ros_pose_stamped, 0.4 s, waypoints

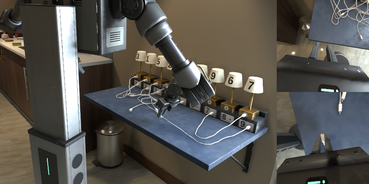R 367 -252 57, 17 42 -89, 92 -39 0, 12. L 411 332 199, 53 -22 -82, -39 -92 0, 25. Base. Camera -753 -725 604, 83 45 -33, 49 -87 3
right_pose: {position: {x: 0.3670, y: -0.2524, z: 0.0566}, orientation: {x: -0.810, y: -0.539, z: -0.194, w: 0.130}}
right_gripper: {position: 0.0119}
left_pose: {position: {x: 0.4108, y: 0.3321, z: 0.1993}, orientation: {x: 0.935, y: -0.188, z: 0.293, w: 0.060}}
left_gripper: {position: 0.0248}
base: {forward: 0.0000, left: 0.0000, turn_left: 0.000}

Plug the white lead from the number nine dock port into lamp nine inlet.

right_pose: {position: {x: 0.4286, y: -0.3000, z: 0.0669}, orientation: {x: -0.910, y: -0.343, z: -0.217, w: 0.081}}
right_gripper: {position: 0.0000}
left_pose: {position: {x: 0.4106, y: 0.3323, z: 0.1994}, orientation: {x: 0.935, y: -0.188, z: 0.293, w: 0.060}}
